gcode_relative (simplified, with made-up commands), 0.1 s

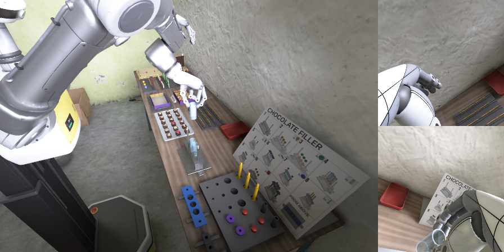R 591 -76 316, 1 -1 -100, 94 -33 1, 22, tips 15 30 134, 26 68 135, 7 68 136, -11 47 60. L 656 252 472, 0 0 -100, -100 0 0, 104, tips 9 10 133, 25 -112 135, 6 -113 135, -11 -113 131. Base. Camera 371 -698 697, 24 76 -60, 94 -33 -4

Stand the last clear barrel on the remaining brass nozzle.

T1 G91 G1 X-2.8 Y6.6 Z-19.5 A-0.2 B-0.1 C0.6 S7.1
